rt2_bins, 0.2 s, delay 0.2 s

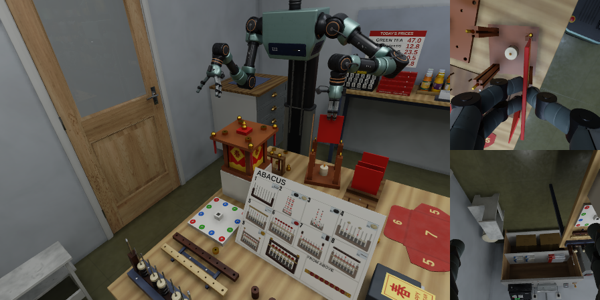R 541 -238 378, 56 0 -83, 0 100 0, 126, tips 0 -75 146, 12 74 147, -12 74 147. L 371 372 302, 6 2 -100, -95 -30 -7, 0, tips 0 8 145, 12 -7 146, -12 -7 146. Base. Camera 1465 702 795, -63 -58 -52, -64 76 -8

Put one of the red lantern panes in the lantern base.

0 128 128 128 128 128 128 0 128 128 128 128 128 128 128 128 128 128 128 126 128 128 128 255 128 128 128 128 128 128 128 128 128 128 128 128
